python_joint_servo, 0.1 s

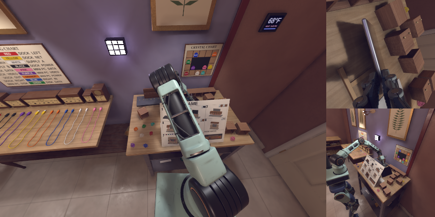R joints -28 63 -27 71 -24 63 27, 628 -71 108, -2 -73 -69, -2 -69 73, 8. Torso joints 426. Base. Camera -1 138 710, 67 2 -75, 3 -100 0
arm.servo_j([-0.480, 1.101, -0.473, 1.235, -0.416, 1.105, 0.466])
arm.gripper.move(0.008)
torso.move(0.426)
base.move(0.000, 0.000, 0.000)

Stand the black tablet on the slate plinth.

arm.servo_j([-0.416, 1.012, -0.438, 1.288, -0.383, 1.053, 0.393])
arm.gripper.move(0.002)
